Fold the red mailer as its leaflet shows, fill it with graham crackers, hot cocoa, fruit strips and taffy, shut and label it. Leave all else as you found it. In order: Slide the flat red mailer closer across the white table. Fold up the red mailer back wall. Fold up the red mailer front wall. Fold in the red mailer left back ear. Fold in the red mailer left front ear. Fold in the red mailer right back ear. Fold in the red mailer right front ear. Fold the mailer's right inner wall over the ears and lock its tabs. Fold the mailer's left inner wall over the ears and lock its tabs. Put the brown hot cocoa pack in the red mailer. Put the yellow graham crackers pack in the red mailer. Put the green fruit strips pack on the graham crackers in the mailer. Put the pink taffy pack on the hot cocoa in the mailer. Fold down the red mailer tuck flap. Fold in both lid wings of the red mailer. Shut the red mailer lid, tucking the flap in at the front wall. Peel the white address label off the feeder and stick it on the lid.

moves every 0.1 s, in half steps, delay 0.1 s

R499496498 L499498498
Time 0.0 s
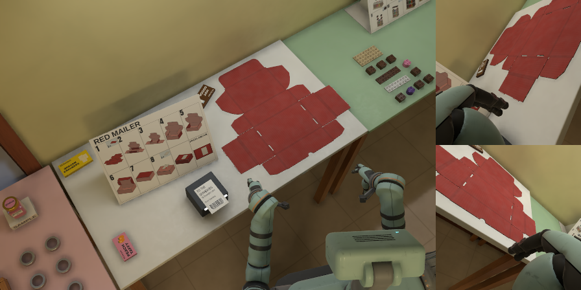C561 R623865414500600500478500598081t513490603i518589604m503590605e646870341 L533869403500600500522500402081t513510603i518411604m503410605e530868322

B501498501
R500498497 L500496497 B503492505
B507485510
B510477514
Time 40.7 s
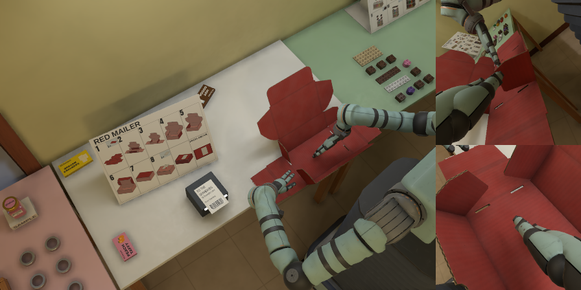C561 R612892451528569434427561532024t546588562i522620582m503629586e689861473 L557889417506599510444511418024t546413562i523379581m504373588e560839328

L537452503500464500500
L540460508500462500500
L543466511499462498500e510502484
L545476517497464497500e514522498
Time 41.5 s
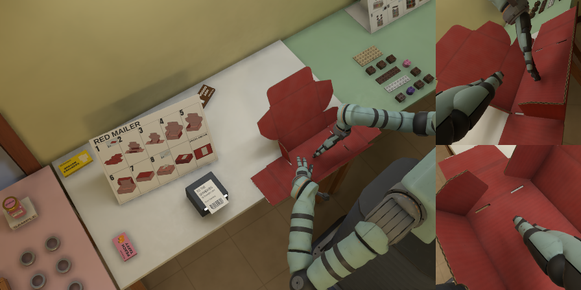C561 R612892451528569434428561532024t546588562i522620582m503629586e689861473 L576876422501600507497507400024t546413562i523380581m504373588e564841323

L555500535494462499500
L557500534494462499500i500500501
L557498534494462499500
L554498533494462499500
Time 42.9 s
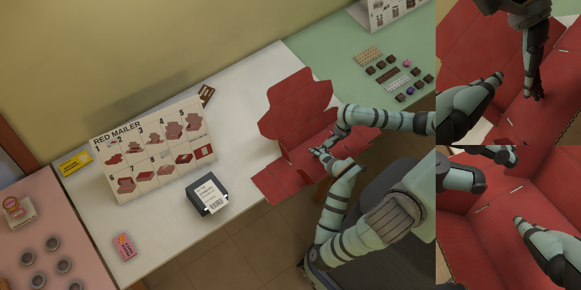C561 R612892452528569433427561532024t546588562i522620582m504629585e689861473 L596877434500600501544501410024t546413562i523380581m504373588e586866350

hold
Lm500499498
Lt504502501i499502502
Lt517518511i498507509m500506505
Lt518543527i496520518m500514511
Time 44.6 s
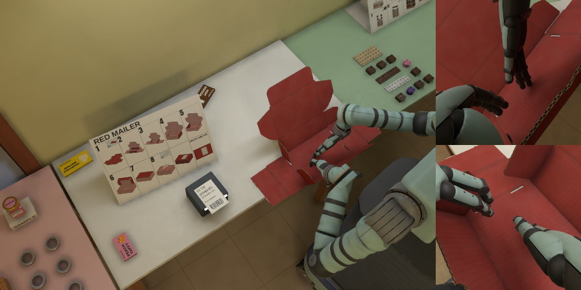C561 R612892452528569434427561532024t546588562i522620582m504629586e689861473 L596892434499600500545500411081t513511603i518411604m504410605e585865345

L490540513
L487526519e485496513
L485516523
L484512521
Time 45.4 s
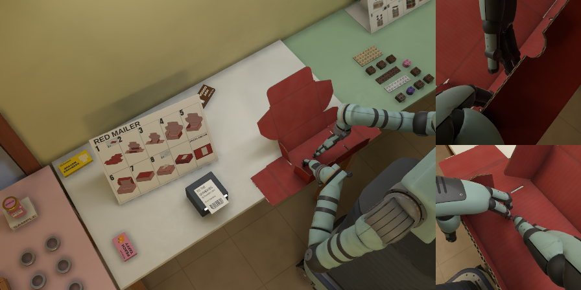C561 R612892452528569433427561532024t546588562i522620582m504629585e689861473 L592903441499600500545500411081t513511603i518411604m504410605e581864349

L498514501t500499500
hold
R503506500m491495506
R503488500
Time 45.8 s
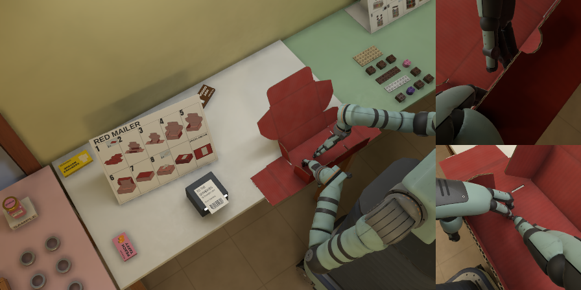C561 R612892451529569433428561532025t546588562i522620582m504630584e689861473 L591903441498600502545503411081t513510603i518411604m504410604e581864348

R504470502m491493507 Lm499500502
R509458508496498495500m497496504e497486521
R520460517501494504500m505502498
R541474534506488513500m507504496
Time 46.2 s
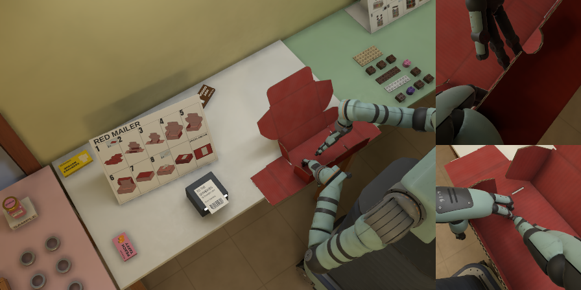C561 R614886452531567433429563530022t546588562i522620582m496624590e689859476 L591903441498600503545503411081t513510603i518411604m504411605e581864348

R561486548510484518500m507504496 Lt501500499
R571492558512482521500e583508503 Lt501499499
R574494561513482525500e589510491 Lm499499501
R575496562513482525500e591506487 Lt500498500
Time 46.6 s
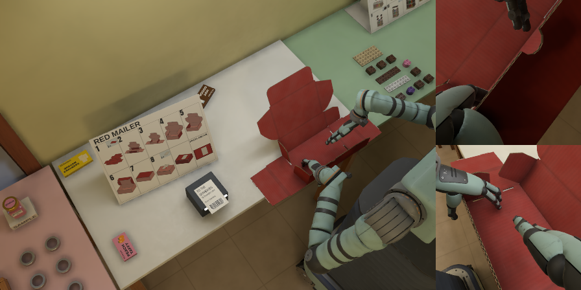C561 R627883463527577442417549526024t546588562i522620582m503629586e702860479 L591903441498600503544503411081t514509602i518411604m503411605e581864348

R574500561515482524500e586502481 Lt500497501
R571506558516482523500e578504472 Lt500497501m499498501
R566514554519482523500
R558526551521484522500
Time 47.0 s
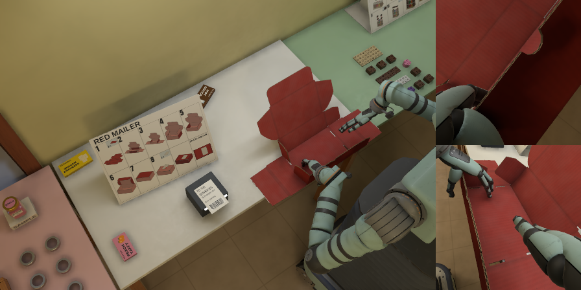C561 R643884476518588455406528519024t546588562i522620582m504629586e722861474 L591903441498600503544503411081t513507603i518411604m503411605e581864348

R554532549521486522500
R551534546522486523500e544512440
R550538544522486523500e536512436 Lm500498502
R547540544524488522500
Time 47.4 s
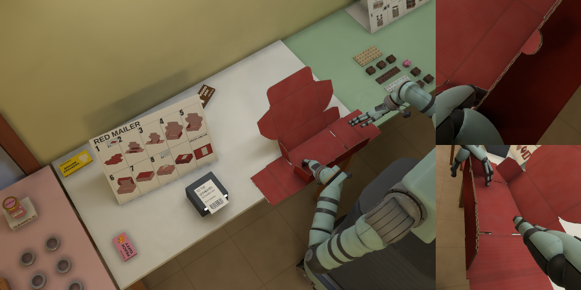C561 R655892487505596471401508511024t546588562i522620582m504629586e734863462 L592903441498600503545503411081t514506603i518411604m503411605e581864348

R541538546524488522500
R527540548524488522500
R512544552525490524500 Lm500498500
R499544555525492524500
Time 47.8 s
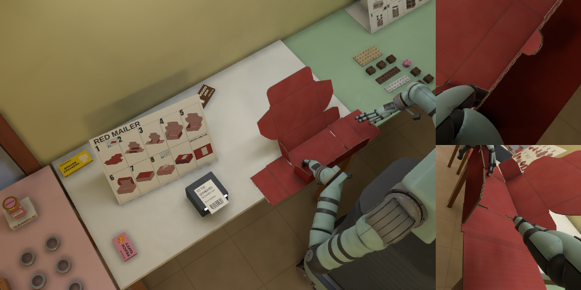C561 R662901498489599488401489502024t546588562i522620582m504629586e738865453 L592903441498600503545504411081t514506603i518411604m503411606e581864348

R493538545521492519500e469516487
R494520524513496510500
R495504507 Lm500497500
Lt499500500
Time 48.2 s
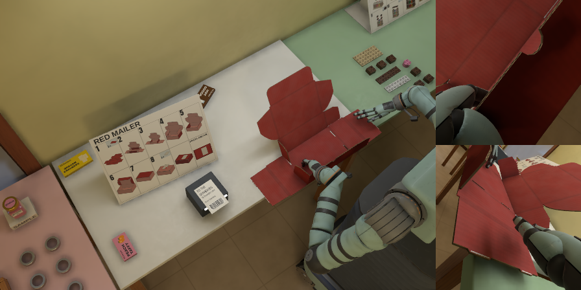C561 R662907506477597499403477496024t546588562i522620582m504629586e733867450 L591903441498600503545503411081t514506603i518411604m503411605e581864348

R497498500500500500500
hold
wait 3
R496496501 Lt501500500
hold
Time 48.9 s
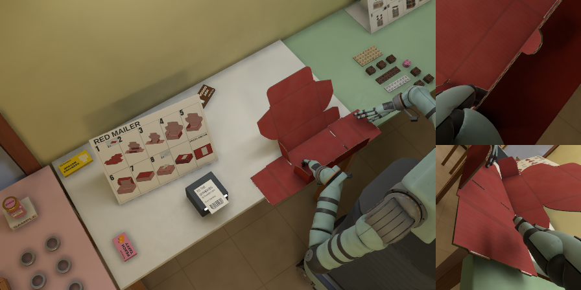C561 R661907506477597499403477496024t546588562i522620582m504629586e733867450 L592903441498600503545503411081t513506603i518411604m503410605e581864348

R497498503
hold
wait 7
L497514500499500498500
L499516498501500502500
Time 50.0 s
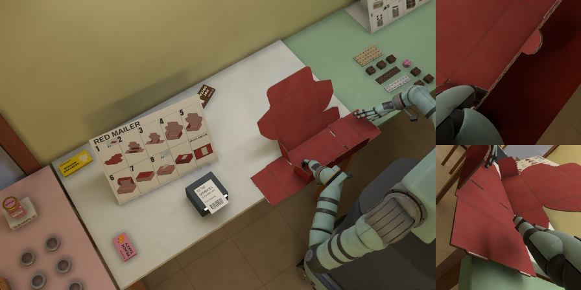C561 R661907506477597499403477496024t546588562i522620582m504629586e733867450 L592903441498600503545503411081t514506603i518411604m503410605e581864348

L500514497503500503500
L500514497501500502500m500500502
L500512500500502500500m500501502
Lm500502502
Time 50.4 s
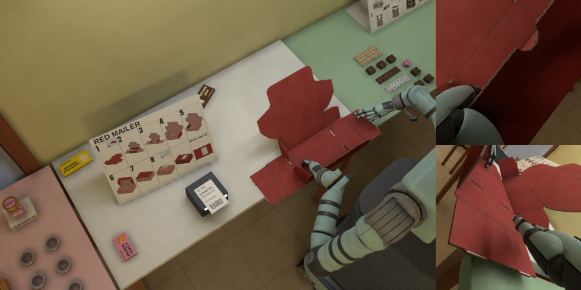C561 R661907506477597499403477496024t546588562i522620582m504629586e733867450 L591904441494600508544510411081t514506603i518411604m503408605e582864346

Lt499500500
Lm501503501
hold
Lm501503501
Lm501504501
R481500521
R452500555 Lt501500500
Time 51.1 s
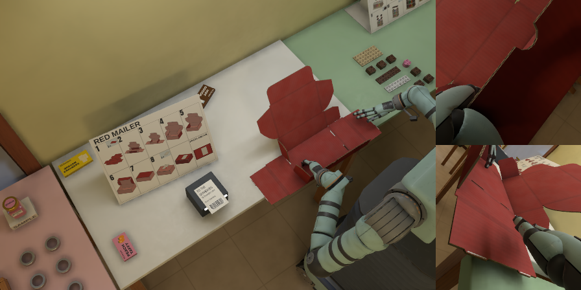C561 R661907506477597499403477496024t546588562i522620582m504629586e733867450 L591905441493599509544511411081t513506603i518411604m503408605e582864345

R436504564500502500500 Lm501505502
R434508549 Lm501506502
R440510524
R446514495
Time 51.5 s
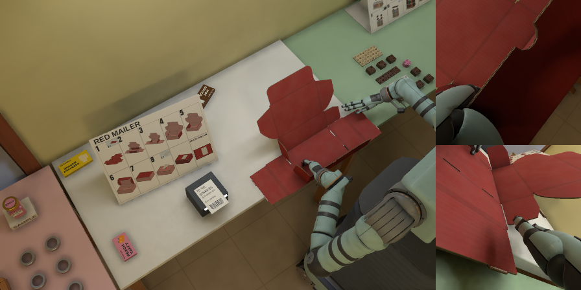C561 R649909518477597499403477497024t546588562i522620582m504629586e722867462 L591905442493599509544511411081t514506603i518411604m503409605e582864345

R462508477e473510483 Lm501505502
R486496467 Lm501506502
R504482461500494500500
R513472453500488500500
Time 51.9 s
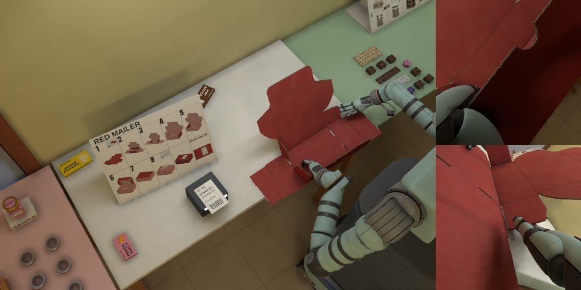C561 R641910514477597500403477497024t546588562i522620582m504629586e717868460 L591905441493599509544511411081t514506603i518411604m503409605e582864345

R507470450500484500500i501501499 Lm501507502
R496474446500482500500
R479482447500478500500
R463492453497476500500e481502503
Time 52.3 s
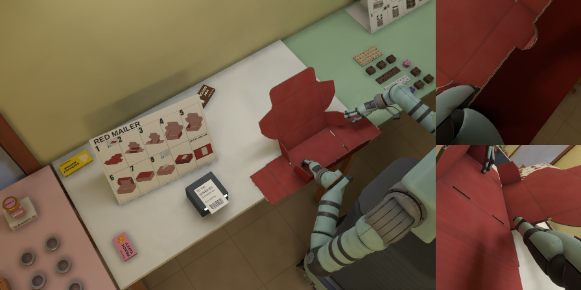C561 R643905503478597498403478487024t546588562i521620581m504629586e722869456 L591905442493599509544511411081t514506603i518411604m503409605e582864345

R452502462497476500500i502500499 Lm501508502
R444510471500478500500m500501499 Lt499500500
R441516479500482500500i501500500
R439518489500486500500i500500501m501501498
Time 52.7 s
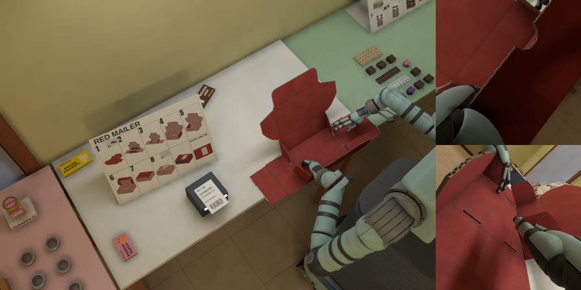C561 R633905494479597493407477470024t546588562i523620581m503629586e716869458 L591905442493599509544511411081t514506603i518411604m503409605e582864345

R454512494500492500500i499500501
R479504497m500501498 Lm501509502
Rm500499500
hold
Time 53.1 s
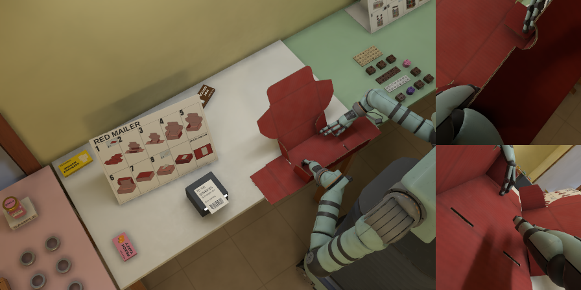C561 R624908493479597491409477464025t546588562i522621581m504630584e708869461 L591905442493599509544511411081t513506603i518411604m504410605e582864345

R517494502500502500500 Lt501500500
R541488502500506500500m499498503
R558486507500512500500m499499502e548506476
R562490508500516500500m499498502 Lm501509503
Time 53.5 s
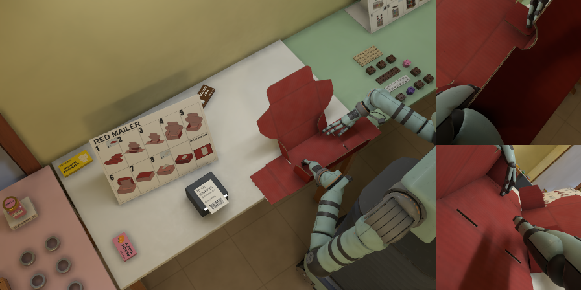C561 R628907493479597492409477466024t546588562i522621582m504629585e712869460 L591905442493599509544511411081t513506603i518411604m504410605e582864345

R566494505500516500500
R574498498499516498500m500501499
R584502485499512498500 Lm501510502
R593504472500506500500e571490441
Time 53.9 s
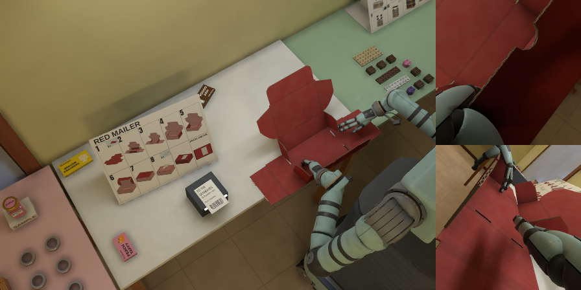C561 R643906494478597495405477477024t546588562i522621582m504627587e724869453 L591904442493599509544511411081t514506603i518411604m504410605e582864345

R597504463500504500500e570486434
R600504464500504500500e571478435
R592502457499504498500e566474435
R576502447499504498500e553474430
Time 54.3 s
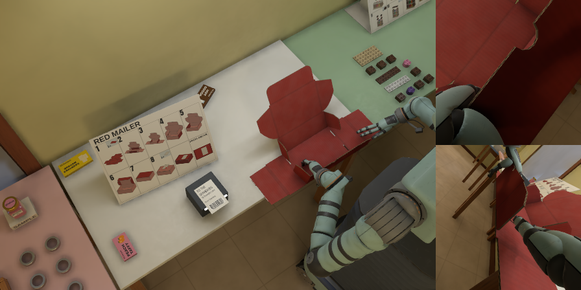C561 R664907487477597496404477482024t546588562i522621582m504629585e740866439 L591904442493599509544511411081t514506603i518411604m503410605e582864345

R542502441e532482432 Lt499500500
R503498441
R471496459 Lm501511502
R453496487500496500500
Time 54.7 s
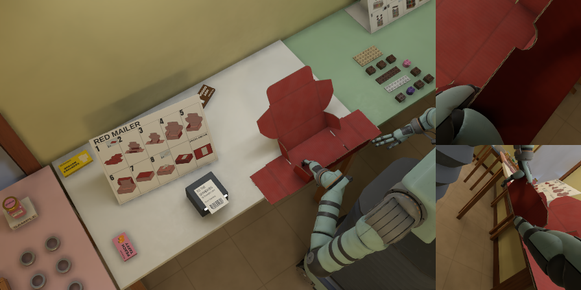C561 R674907474478597497404478483024t546588562i522621582m504629585e747862425 L591904442493599509544511411081t513506603i518411604m503409605e582864345

R449496517498490501500
R455498540497484500500e471518571
R457498549500480500500m500499501e467516582 Lm501512502
R452500548500478500500m498500501e462512586 Lt500501500
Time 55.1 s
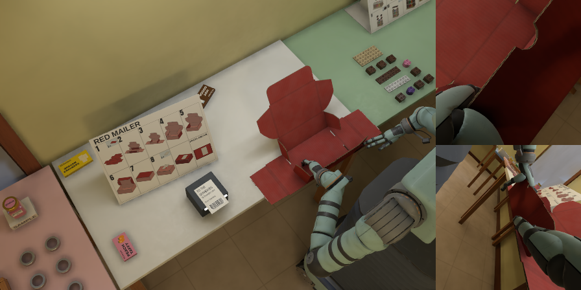C561 R664907476478597494405477477024t546588562i522621582m505628586e742865433 L591904442493599509544511411081t513506603i518411604m503409605e582864346

R445502540500474500500e455508587 Lt500504500
R442502533500470500500m497501499e447504583
R437506521499468498500e439502577 Lt500503500
R434508508497466497500e433500569
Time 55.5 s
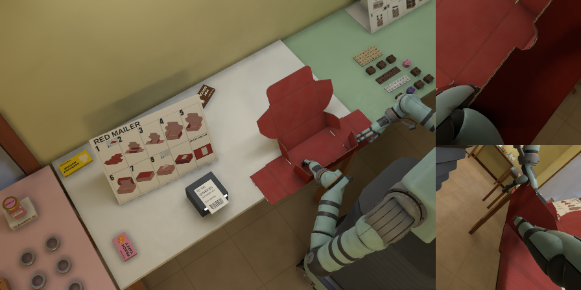C561 R653908485479597490412477458024t546588562i522621582m504628587e732867451 L591904442493599509544511411081t513509603i518411604m503410605e582864346

R437506493495466494500
R442506481490468491500
R450504469486472486500
R457500458482476481500 L502510496
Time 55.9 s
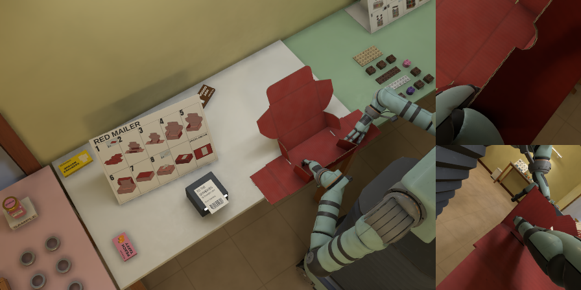C561 R640910484487597480425478438024t546588562i522620582m503629586e717866466 L591904442493599509544511411081t513511603i518411604m503410605e582864345

R471498465487484485500i501500500m501500500
R489496483
hold
R500498497500500500500 Lt501499500
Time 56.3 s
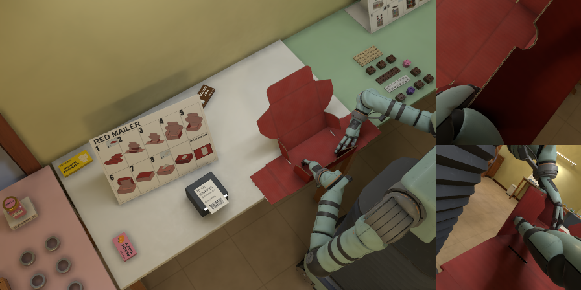C561 R634910478500596471431479431024t546588562i522620582m503629586e708865471 L591904442493599510544512411081t513511603i518411604m504410605e582864345

hold
Lt501499500
Rt501499500 Lt500499500
Lt500499500
Rt501499501 Lt500499500
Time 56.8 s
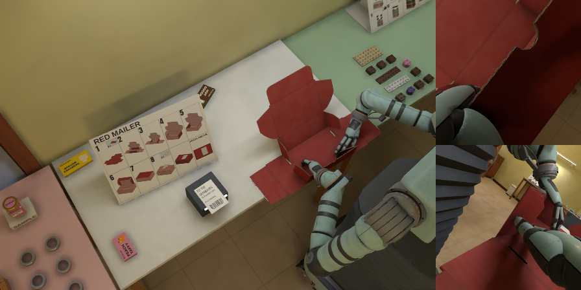C561 R634911477500596471431479431024t546588562i522620582m504629586e708865471 L591904442493599509544511411081t514509603i518411604m504410605e582864345

Rt503499501i501500499 Lt500498500
R502498499500500500500
R503498497t501500500i501501498
Ri500500499 Lt500499500
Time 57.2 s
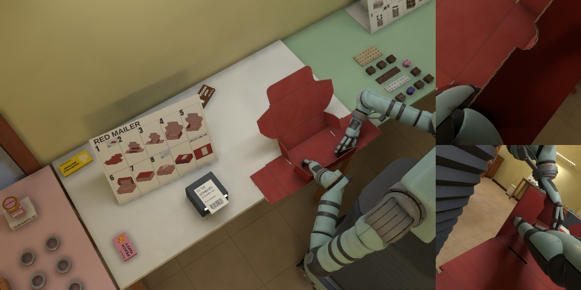C561 R634911477500596470431478431025t547587563i523620581m504629586e708865471 L591904442493599509544511411081t513507603i518411604m504410605e582864345

Ri500500499 Lt500499500
R500496497t502499500i500501499
Ri501502498
R501498502501500502500
R514498520508508509500i501501500
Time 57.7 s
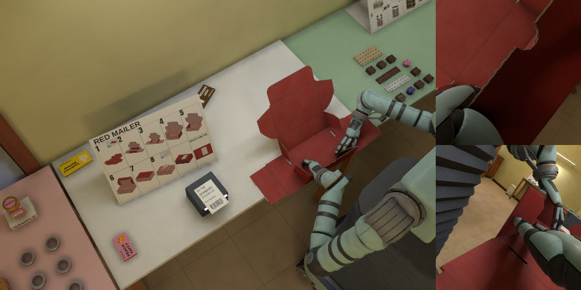C561 R634910477500596470431479431025t546587563i522621580m504629586e709865471 L591904442493599509544512411081t513506603i518411604m504410605e582864345

R529500535514516514500
R538500536516522516500t499501500i500498503e549512465 Lm500511502
R546498530514526514500i500497503e552512454
R551496520512528508500i500497503
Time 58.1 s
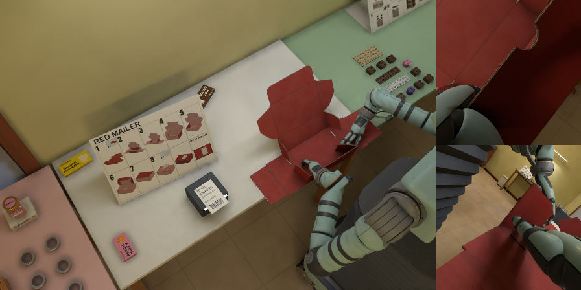C561 R639911484489597479425478437026t548587563i523622580m504629586e716866466 L591904442493599509544511411081t513506603i518411604m504410605e582864345

R557490515508530504500t501500500i500499500
R564476514507532499500t500500499i500501499
R564464514505528496500
R540474508502516496500t498501500
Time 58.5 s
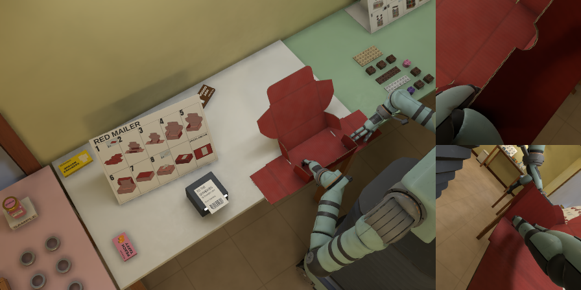C561 R651908488482598490414479454025t548587562i523620582m504629586e730867456 L591904442493599509544511411081t513506603i518411604m504410605e582864345

R513490503t499501500
R498496501500502500500t496501501
R497498500t498500500
R499498498t500500501
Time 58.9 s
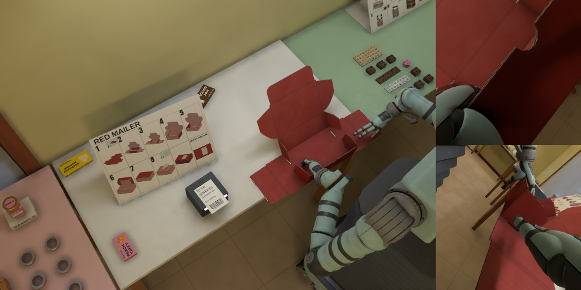C561 R657905489482598492410481461025t546588562i523621581m504629586e736865454 L591904442493599509544511411081t513506603i518411604m503410605e582864345

Rt502499500
hold
hold
hold
R517490489490510498500 L500508497491498492500
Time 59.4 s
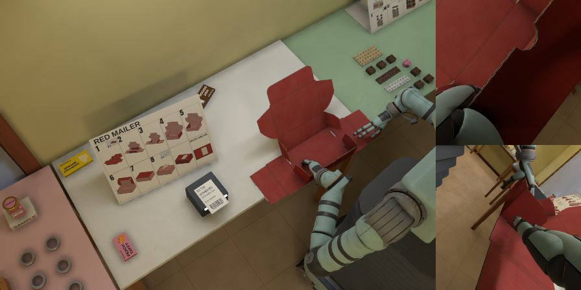C561 R657905489482598492410481461025t546587563i523621581m504629586e736865454 L591904442493599509544511411081t513506603i518411604m503410605e582864345

R535484476480522498500e531496466 L500506497487498490500
R543484470477528498500 L500506497485500492500
R540484470477526498500 L500506497485500492500
R535484473484522503500 Lm500512502
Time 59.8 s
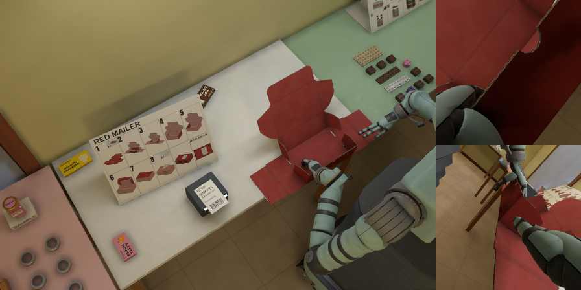C561 R663903485482597484405478476025t546587563i523621581m504629586e741864448 L591904442496600505544506411081t513506603i518411604m504410605e582864347

R530486480494516508500
R521486485506510513500
R515488490517504517500
R510488494524500522500e495502441
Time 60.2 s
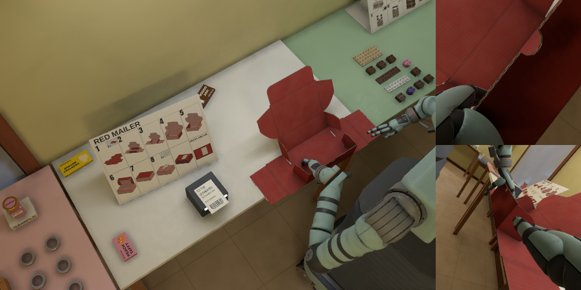C561 R669900480474595482405472489025t546587563i523621581m504629586e748862437 L591903442497600503545504411081t513506603i518411604m504410605e582864348

R509490495526498522500e490504441
R509490495526500522500
R509490495526500522500 Lm500512503
R509490495528498524500
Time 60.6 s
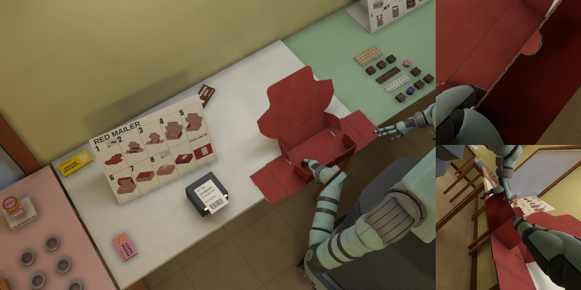C561 R672898480458591500411459483025t546587563i523621581m504629586e746862425 L591903442497600503545504411081t513506603i518411604m504410605e582864348

R509490495528498524500e495494460
R509490495526500522500e504490468
R509492495526500522500e509488474
R507492496528498524500e509490480
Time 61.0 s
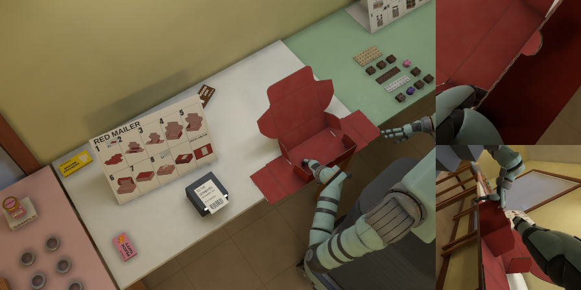C561 R673895479443580517419448472025t546587563i523621581m504629586e746861416 L591903442497600503545504411081t513506603i518411604m504410606e582864348

R507492496529498523500e507490484 Lm500512502
R507492496528500521500e507492486
R507492496525500521500e505494491
R503494497516500513500e502498496
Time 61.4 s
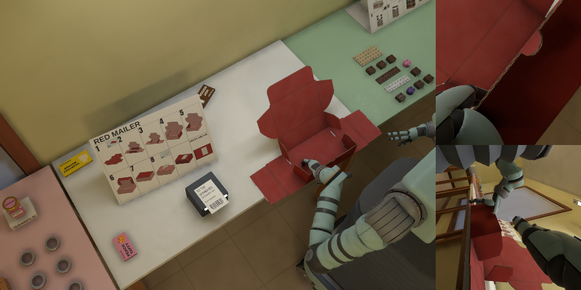C561 R675893479430564532429442460025t546587563i523621581m504629586e748859412 L591903442497600503545504411081t513506603i518411604m503410606e582864348

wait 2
Lm500512501
hold
R498500501
R498500501500498500500
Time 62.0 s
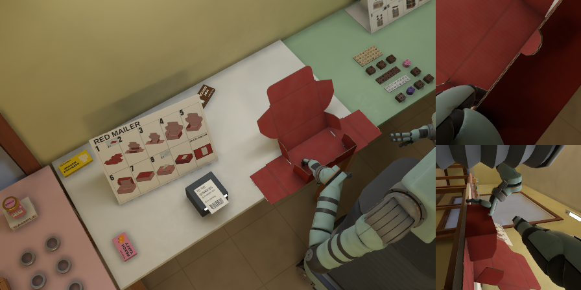C561 R676893479427557537432441456025t546587563i523621581m504629586e748859411 L591903442497600503545504411081t513506603i518411604m503410605e582864348

R497498500
hold
Lm500512502
hold
Rt503499501i499499502
Rt516484509i498492508m500495505
